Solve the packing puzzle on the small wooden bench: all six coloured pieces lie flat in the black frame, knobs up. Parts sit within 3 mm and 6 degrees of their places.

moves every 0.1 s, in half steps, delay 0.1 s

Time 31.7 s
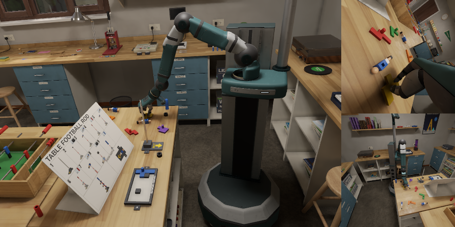C531 R440697585497597525400500490003t515533624i516557625m507544569e506565570

R500500508463550504500
R501500507466550507500
R501500507466550510500
R504500507467550514500
R507502507467550517500
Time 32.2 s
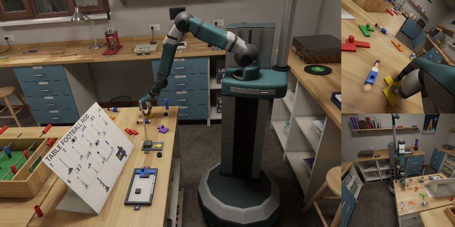C531 R440697585497600493406500535003t515533624i516557625m507544569e506565573

R507502505468548521500
R507502505469544522500
R506502503475534520500
R506502503484522515500
R501494501494508505500
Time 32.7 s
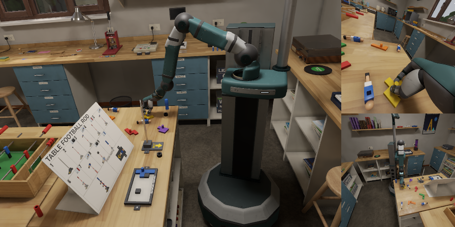C531 R440697585472592471428500570003t515533624i516557625m507544569e506567575

R500484500506492495500
R496476498518476487500
R494476497524468481500
R496484498516476485500
R499494499
